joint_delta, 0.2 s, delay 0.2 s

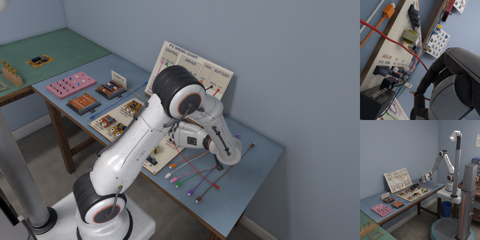R joints 20 30 117 38 101 96, 566 102 942, 66 69 -29, -73 67 -7, 0, tips 24 54 155, 26 76 157, 9 64 89, -14 61 80, -31 59 73. Torso joints 502. Base. Camera -134 -354 1719, 62 42 -66, 63 -77 11

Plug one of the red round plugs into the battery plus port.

R505516515518507478501t504527484i506474482m500500500r500501500l500501499 B500500500
